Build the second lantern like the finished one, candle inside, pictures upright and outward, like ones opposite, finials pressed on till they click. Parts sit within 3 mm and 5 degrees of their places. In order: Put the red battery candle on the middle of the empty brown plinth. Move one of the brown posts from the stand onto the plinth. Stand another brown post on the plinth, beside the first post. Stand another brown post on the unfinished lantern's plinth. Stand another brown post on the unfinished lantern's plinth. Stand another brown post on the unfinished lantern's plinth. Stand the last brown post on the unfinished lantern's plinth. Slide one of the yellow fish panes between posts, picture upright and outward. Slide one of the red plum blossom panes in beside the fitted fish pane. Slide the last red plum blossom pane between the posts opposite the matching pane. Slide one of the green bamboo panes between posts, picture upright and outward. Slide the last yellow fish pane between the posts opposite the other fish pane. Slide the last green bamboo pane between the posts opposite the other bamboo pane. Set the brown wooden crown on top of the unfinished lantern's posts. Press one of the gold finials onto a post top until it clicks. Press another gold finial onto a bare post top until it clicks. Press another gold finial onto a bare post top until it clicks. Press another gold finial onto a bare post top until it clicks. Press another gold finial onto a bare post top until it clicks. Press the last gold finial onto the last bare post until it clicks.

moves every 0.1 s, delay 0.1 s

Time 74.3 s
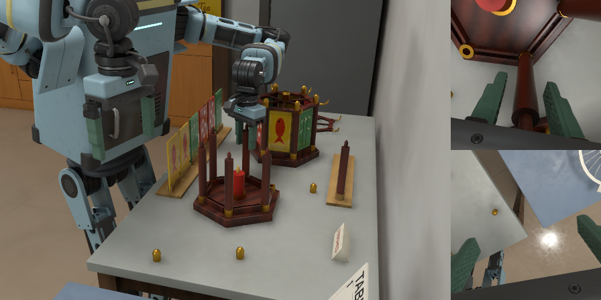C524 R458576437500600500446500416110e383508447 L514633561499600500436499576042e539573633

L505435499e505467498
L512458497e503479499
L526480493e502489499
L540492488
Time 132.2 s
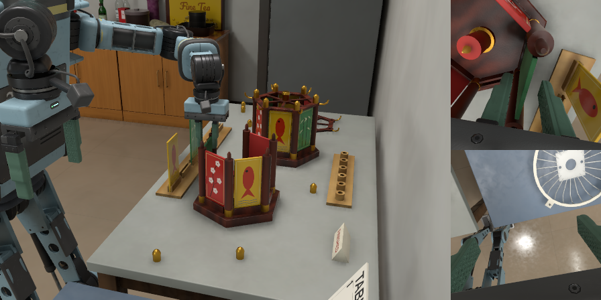C524 R436576407500600500472500404110e361508395 L488622543500600499402500521030e462568615

L477484513500502500500
L468500519500502500500
L460513524501502500500e486502529
L458518525501503500500
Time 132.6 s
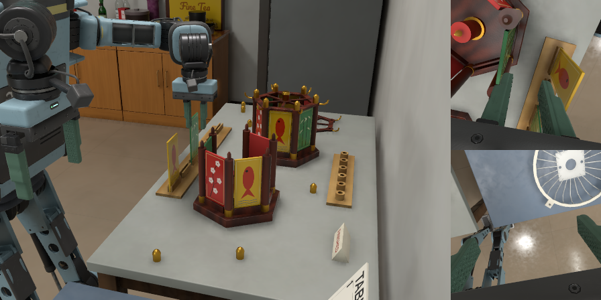C524 R436576407500600500472500404110e361508395 L478614548500600499403500524030e459565622

L464518521500503500500
L474516515
L486509508
hold
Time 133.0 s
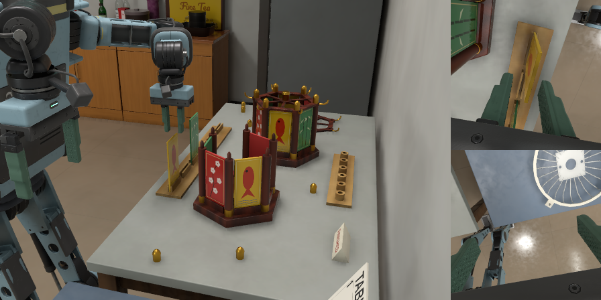C524 R436576407500600500472500404110e361508395 L462621557500600500404500527030e452566633

hold
hold
L500501500
L500504500
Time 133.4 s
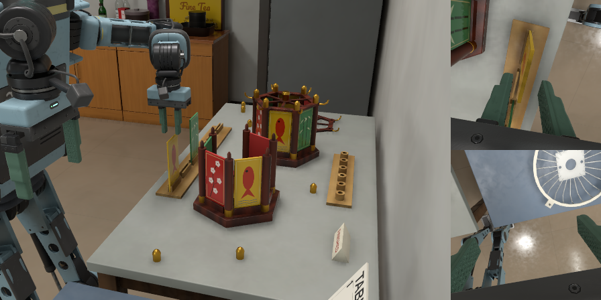C524 R436576407500600500472500404110e361508395 L461621557500600500404500527030e452567634

L499518499
L499533498500501500500
L499536499
L500529500
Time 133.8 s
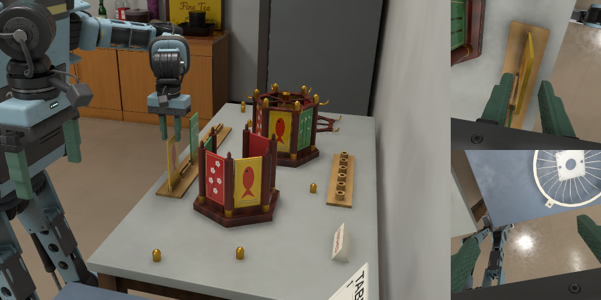C524 R436576407500600500472500404110e361508395 L461631557500600500404500528030e451572633

L500516500
hold
hold
hold
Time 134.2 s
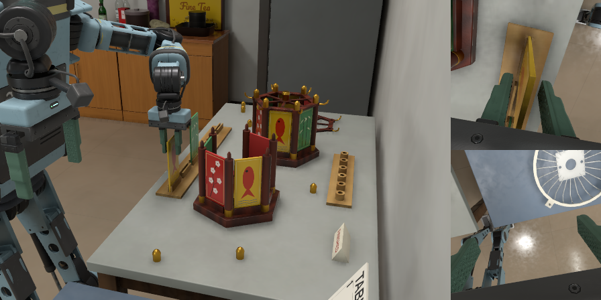C524 R436576407500600500472500404110e361508395 L461637557500600500404500528030e451574633

L500500500500500500470
hold
hold
hold
hold
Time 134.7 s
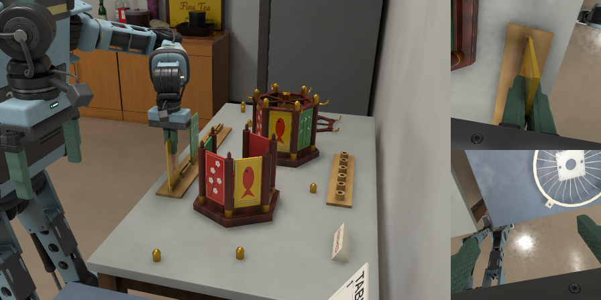C524 R436576407500600500472500404110e361508395 L461637557500600500404500528004e451574633

hold
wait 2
L500477500
L500457502500497500500e504479502
L504457507500483500500e501478506
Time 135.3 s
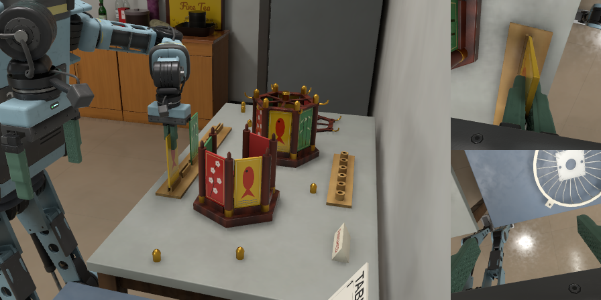C524 R436576407500600500472500404110e361509395 L461630557500600500404500527004e451572633

L509469512500469500500
L515482518500461500500
L521493522500459500500
L524499522500458500500
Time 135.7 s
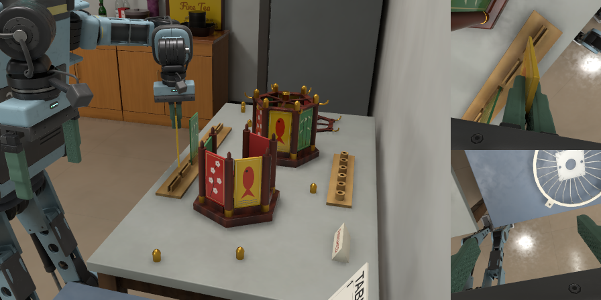C524 R436576407500600500472500404110e361509395 L466619563500600500402500480004e450565637

L527501519500459500500
L529501514499459500500
L531501510499459500500e500498499
L532501506500458500500e505498494
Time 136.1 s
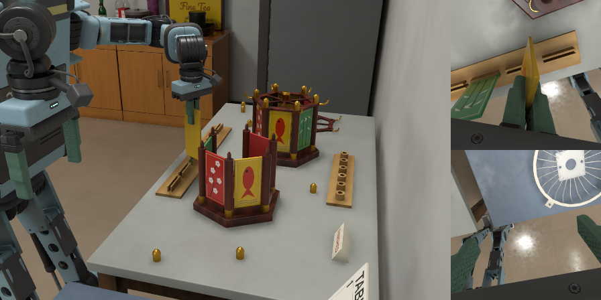C524 R436576407500600500472500404110e361509395 L478619570499600500432500427004e447565641

L533501502500458499500
L532504497500459500500
L532502493500460499500
L529508489500462499500
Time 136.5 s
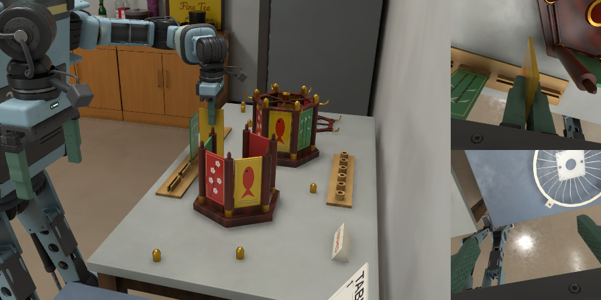C524 R436576407500600500472500404110e361508395 L492620571499600500488500401004e450566636

L524513486500468500500
L517514480500481500500
L511510477
L505505484
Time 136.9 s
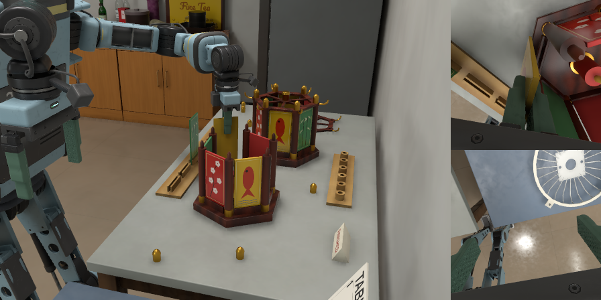C524 R436576407500600500472500404110e361508395 L502626563499600501526501404004e457570624

Le502497497
L499500500
hold
L500501500
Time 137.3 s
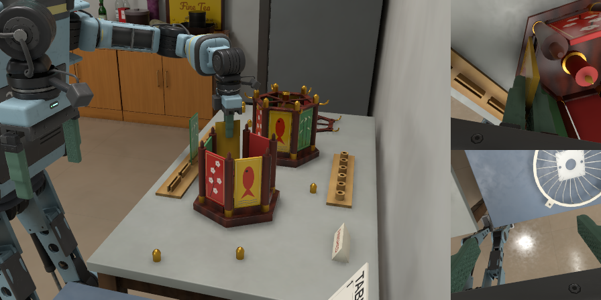C524 R436576407500600500472500404110e361508395 L502626561500600500526500403004e458569623

L502503496501500502500
L503505493502500503500
L503507495
L502507498
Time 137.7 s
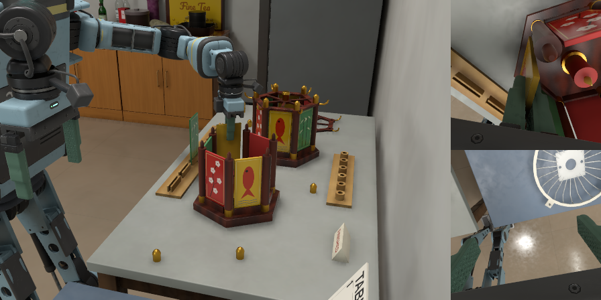C524 R436576407500600500472500404110e361508395 L503628559497600502526503403004e459570620

L500506498
L500504497
L501503496
L502503495
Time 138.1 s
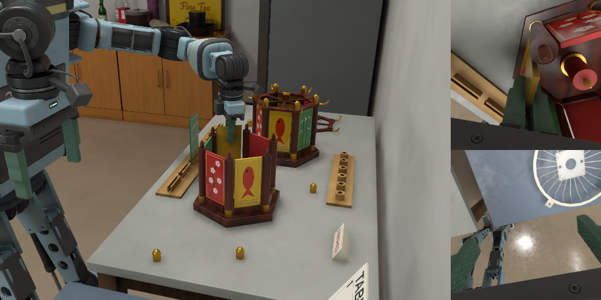C524 R435576407500600500472500404110e361508395 L503629558498600503526504404004e460570618

L501503495
L500502495
L500502495
L501502496
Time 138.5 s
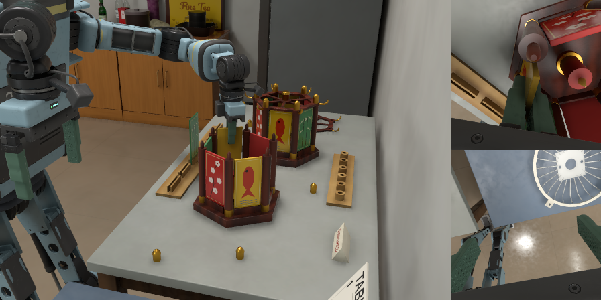C524 R436576407500600500472500404110e361508395 L504629557497600503526504404004e460571617

L501502497
L500505500
L499507502497501499500
L499507503497500499500
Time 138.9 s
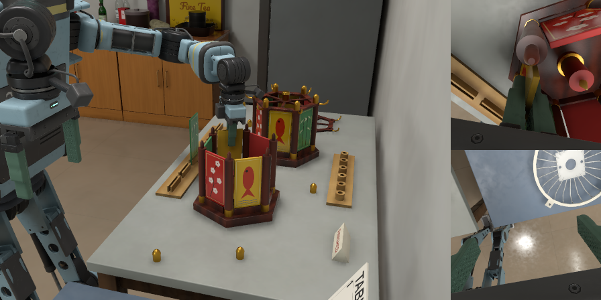C524 R436576407500600500472500404110e361508395 L504631557497600502526503403004e460572617

L499507503
L499509503499500500500
L500510502499499500500
L500509501
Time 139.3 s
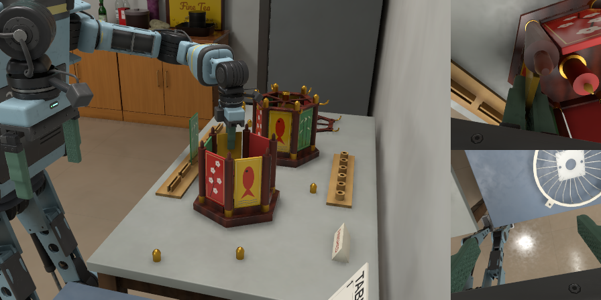C524 R436576407500600500472500404110e361508395 L503634558498600500526500403004e459573619

L500508501500498501500
L500506501500497501500
hold
hold
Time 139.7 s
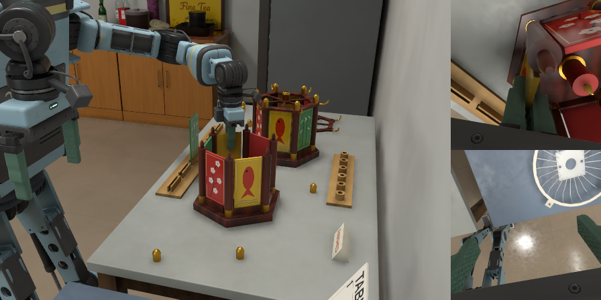C524 R436576407500600500472500404110e361508395 L503634558499600500528500404004e459573619

hold
hold
L501501500500500500500
hold
hold
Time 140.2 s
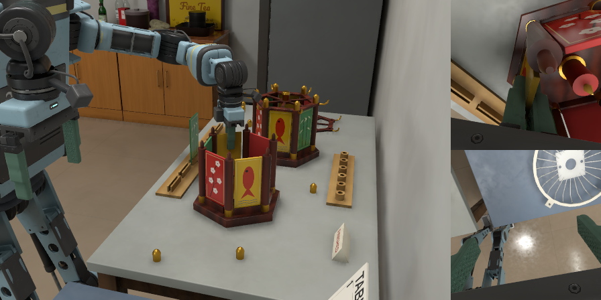C524 R436576407500600500472500404110e361509395 L503634558499600500528500404004e459573619

hold
L500500500500500500500
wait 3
L500500500500500500526
hold
hold
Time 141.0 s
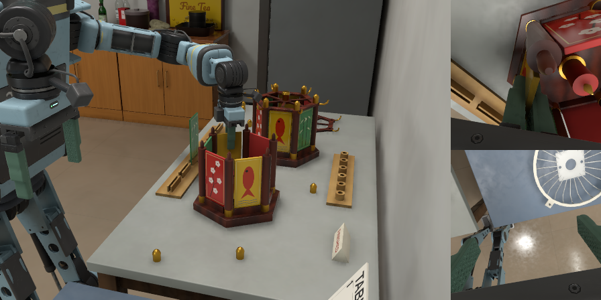C524 R436576407500600500472500404110e361508395 L503634558499600500528500404004e459573619

hold
hold
hold
hold
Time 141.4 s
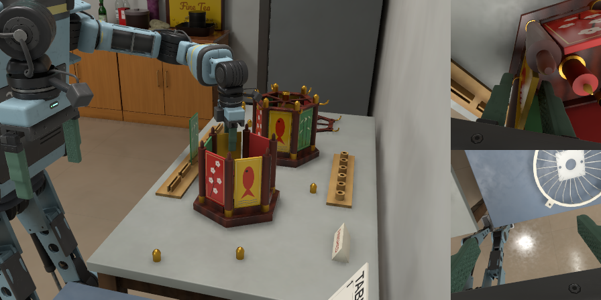C524 R436576407500600500472500404110e361508395 L503634558499600500528500404030e459573619

hold
L500474501500498501500
L499450502500500501500
L496449506500514500500
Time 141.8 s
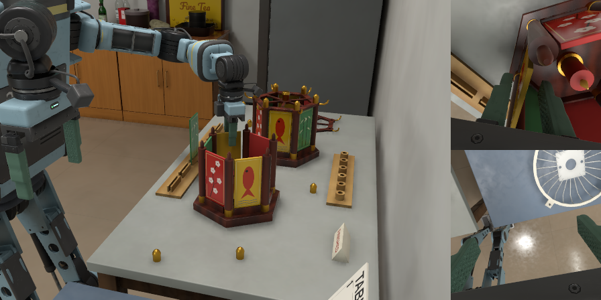C524 R436576407500600500472500404110e361509395 L504626558498600500529500404030e459572620

L491465512500530500500
L487482521500538500500
L482496528501542500500e485493530
L479505532501543500500e481495533
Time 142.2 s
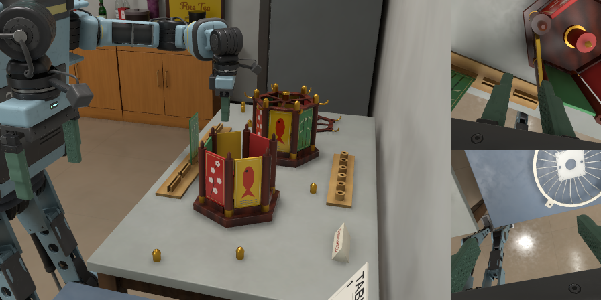C524 R436576407500600500472500404110e361508395 L499613565499600500485500401030e457565626

L478507533500544500500e477497534
L478508533500544500500e475497533
L478508533500544500500
L478508533500544500500
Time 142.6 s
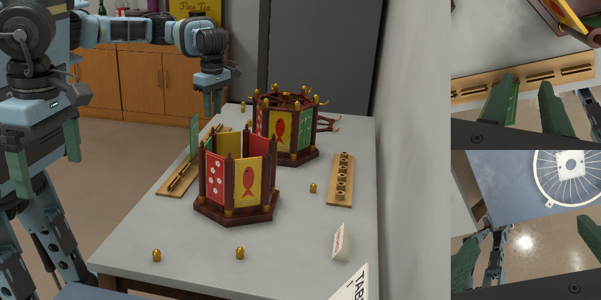C524 R436576407500600500472500404110e361508395 L489616579500600501427501431030e447563640

L479507533500544500500
L479507533500544500500
L479508532501543501500
L480509529501538501500
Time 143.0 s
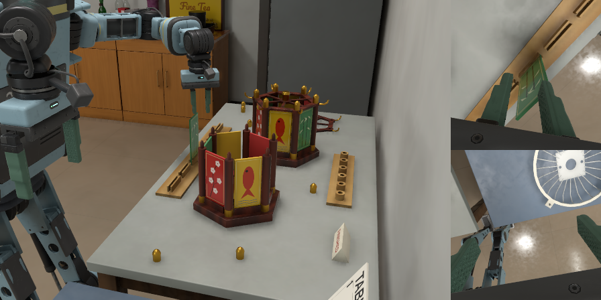C524 R436576407500600500472500404110e361509395 L479619593501600500401501490030e434561653

L483509524500531500500
L490506515500518500500
hold
L501500500500501501500
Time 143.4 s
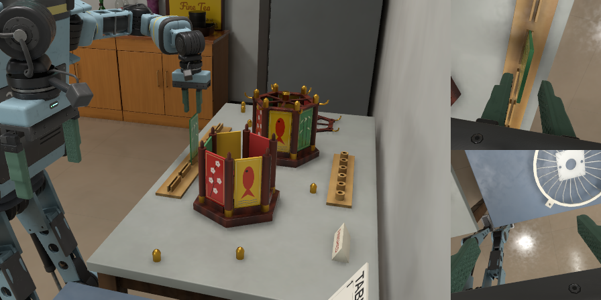C524 R436576407500600500472500404110e361509395 L473622602500600500404500527030e424558660

L501500499
L500500499500500500500
L500500500
L500503500
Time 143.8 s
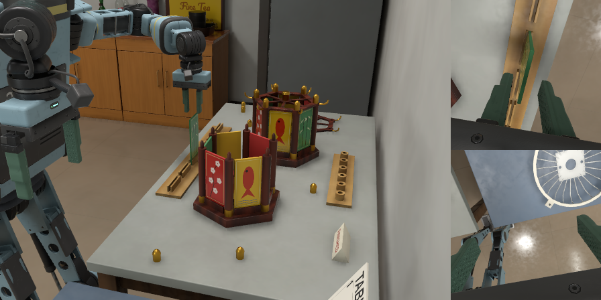C524 R436576407500600500472500404110e361509395 L473622601500600500404500527030e424558659

L500518499
L499534498
L499536499
L500529500
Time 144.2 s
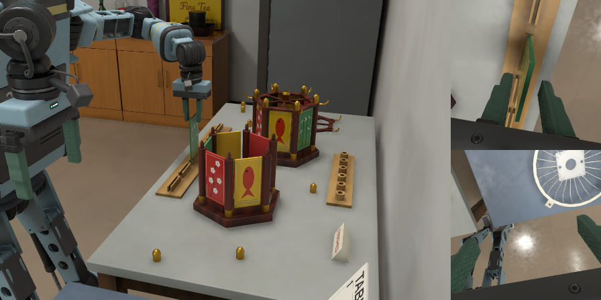C524 R436576407500600500472500404110e361509395 L473631601500600500404500527030e425560659

L500516500
hold
hold
hold
L501500500500500500470
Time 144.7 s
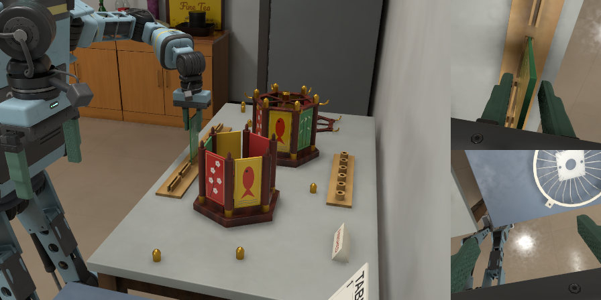C524 R436576407500600500472500404110e361509395 L473637601500600500404500527030e426562658

hold
L500500500
hold
hold
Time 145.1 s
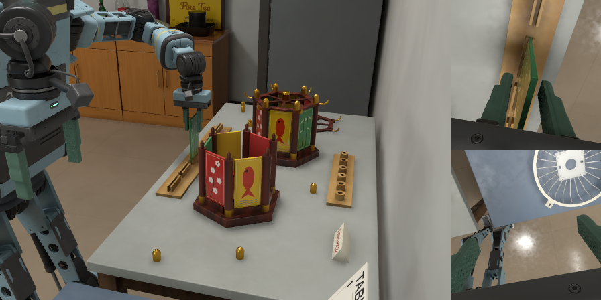C524 R436576407500600500472500404110e361509395 L473637601500600500404500527022e426562658

hold
hold
hold
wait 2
L500477499
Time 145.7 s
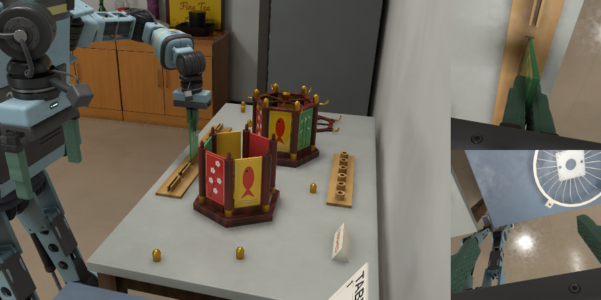C524 R436576407500600500472500404110e361509395 L473637601500600500404500527004e426562658

L500455497
L500447487500499500500
L501450476500497500500e516493491
L503452464500496500500
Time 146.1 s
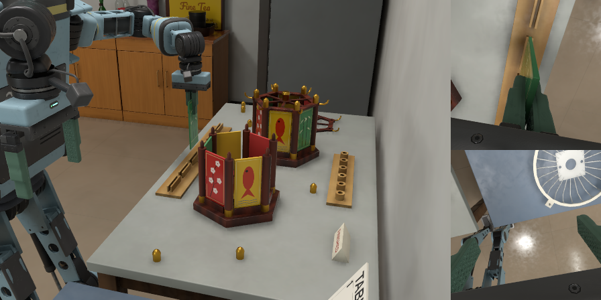C524 R436576407500600500472500404110e361509395 L473619597500600500403500526004e426559658

L504454457500496500500
L503455454500496500500
L503455454500496500500
L503455454500496500500
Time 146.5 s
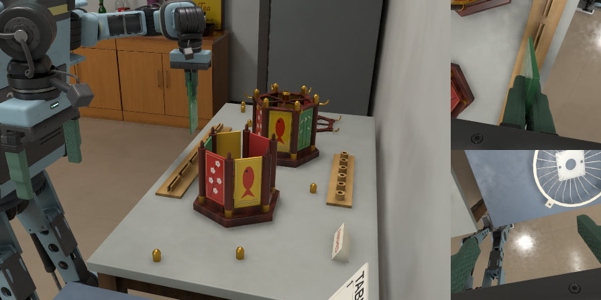C524 R436576407500600500472500404110e361509395 L475599579501600500402500520004e440558648

L504457455500496501500e533479460
L503468459500497500500e524472466
L502480467500497500500e515473474
L501491482e508485486
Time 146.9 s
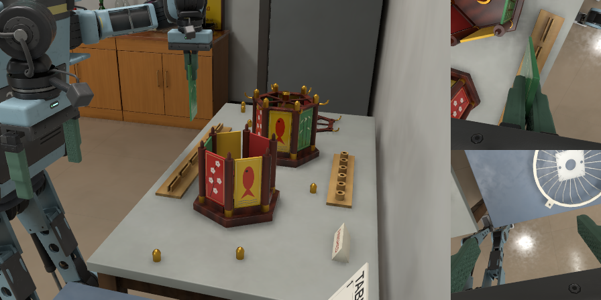C524 R436576407500600500472500404110e361508395 L477583560500600501401500515004e454549632

L501497495
hold
hold
hold
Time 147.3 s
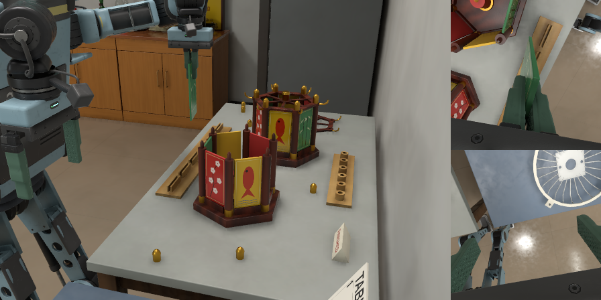C524 R436576407500600500472500404110e361509395 L477582557500600500401500513004e456546628

B501504497
B503511493
B506519489
B508525485
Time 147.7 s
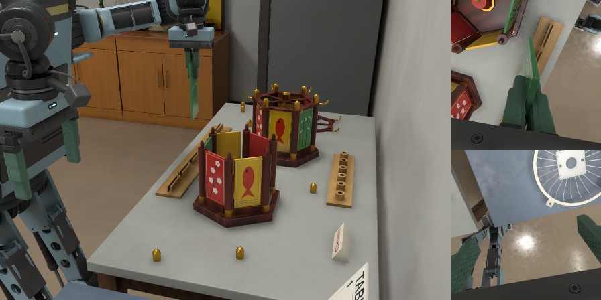C524 R435576408500600500471500404110e361509397 L479581558500600501401500515004e458546629

B509530482
B509532481
B509532481
B509529482
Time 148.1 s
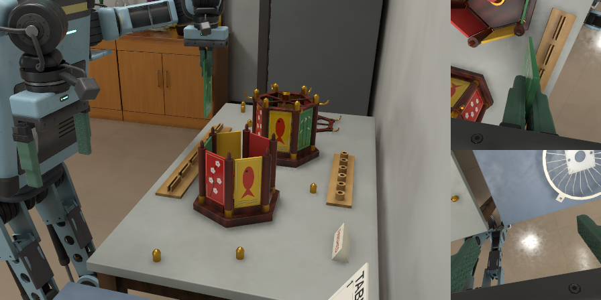C524 R437576416500600500466500406110e361509408 L489582564500600500402500520004e470546635

B508525485
B506519489
B504512493
hold
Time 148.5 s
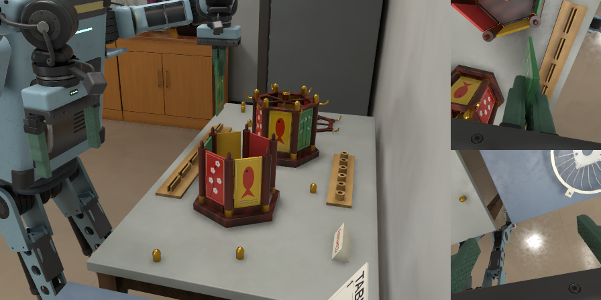C524 R439576422500600500462500408110e362509418 L496582567500600500403500524004e482546640

B502503498
B505508495
B510516492
B514522489
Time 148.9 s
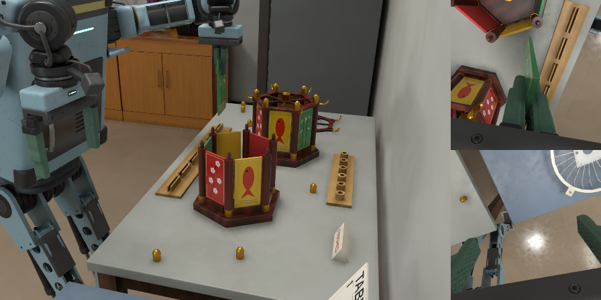C524 R439576423500600500460500408110e364509422 L499581567500600501403500526004e488546641

B518527486
B520531484
B522533483
B523535482
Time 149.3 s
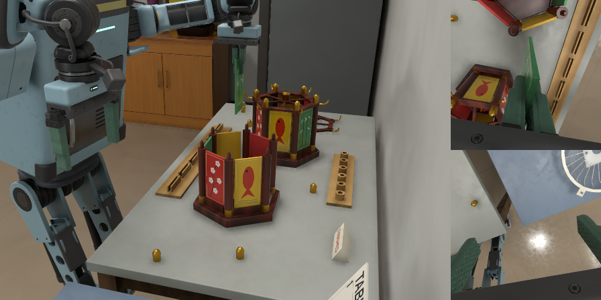C524 R446576429500600500457500410110e369509428 L511582570500600500404500530004e500546644

B523535482
B522534483
B520531484
B518528485
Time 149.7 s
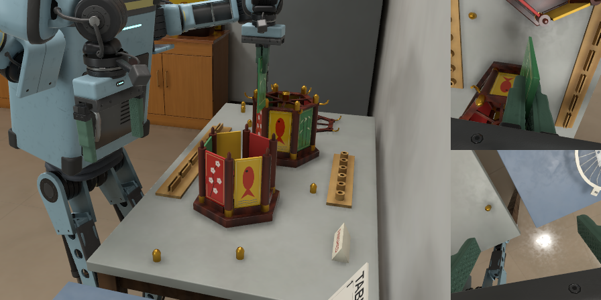C524 R455576436500600500452500412110e378509439 L528582574500600500406500535004e520546647

B516524488
B513519490
B509513493
B504507496
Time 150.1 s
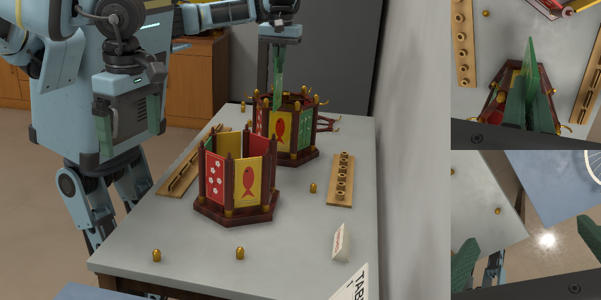C524 R460576440500600500449500414110e384509446 L539582575500600500407500538004e534546649

hold
hold
hold
hold
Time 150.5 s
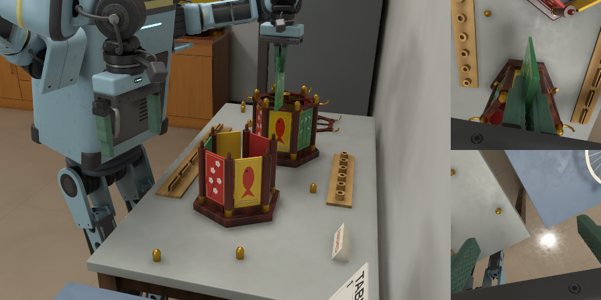C524 R460576440500600500449500414110e385509448 L539582575500600500408500538004e537546649

hold
hold
hold
hold
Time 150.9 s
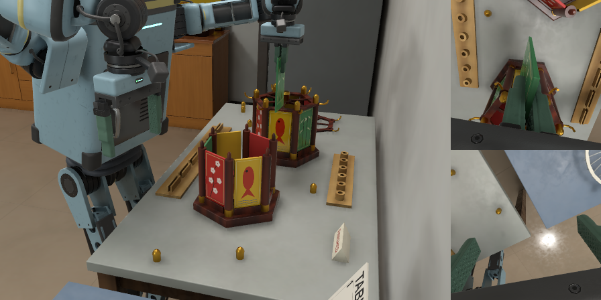C524 R460576440500600500449500414110e385509448 L539582575500600500408500538004e536546649

hold
hold
L511510489500499500500
L521520477500498500500
L528529468500498500500
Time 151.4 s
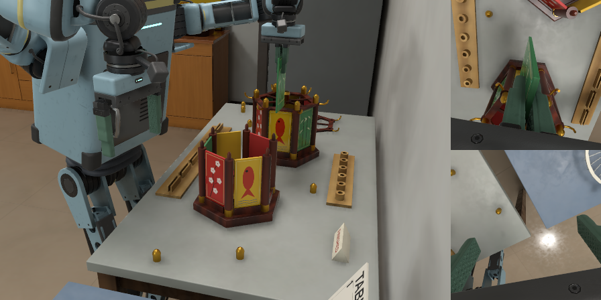C524 R460576440500600500449500414110e385509448 L541583573500600500407500538004e537546647

L530532462500497500500
L527534457500497500500
L521534453499497499500
L510535451499497499500e500511454
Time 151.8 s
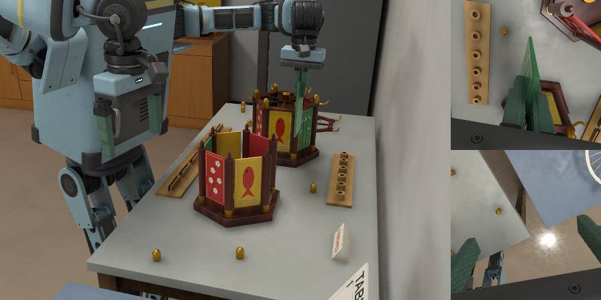C524 R460576440500600500449500414110e385509448 L554599555499600501406499533004e540554627

L497534451499496499500
L482534455500496499500
L470534462500497499500
L463532471499497500500
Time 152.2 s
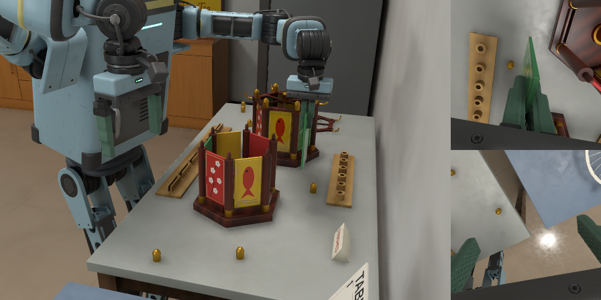C524 R460576440500600500449500414110e385509448 L553612537500600501404499529004e539558613

L461529480499498500500
L464522493
L470514502e499505502
L483506504
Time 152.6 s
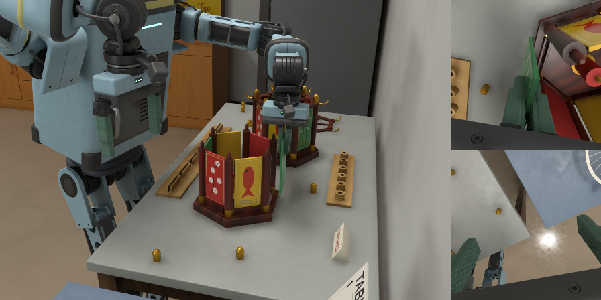C524 R460576440500600500449500414110e385509448 L535625529500600500403500526004e537566606

hold
hold
hold
hold
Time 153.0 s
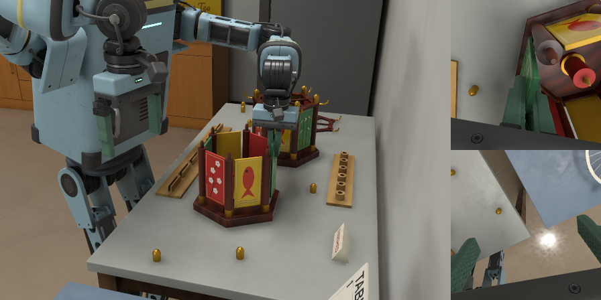C524 R460576440500600500449500414110e385509448 L532626530500600500403500526004e537565606

hold
L498501501500499499500
L496505503500500498500
L495508504500500498500
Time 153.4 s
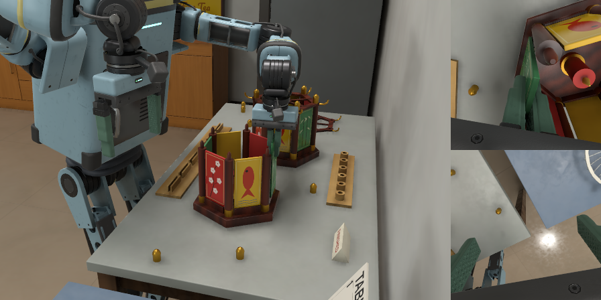C524 R460576440500600500449500414110e385509448 L531627530501600500403501526004e537566606

L497508502
L498506501
L498504501
L497503501
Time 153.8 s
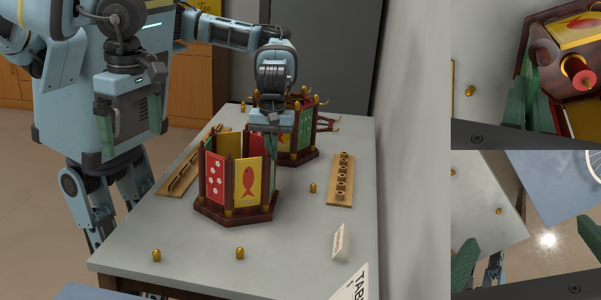C524 R460576440500600500449500414110e385509448 L530629531502600500403502526004e537567607

L496503502
L495503502
L495503502
L495502502
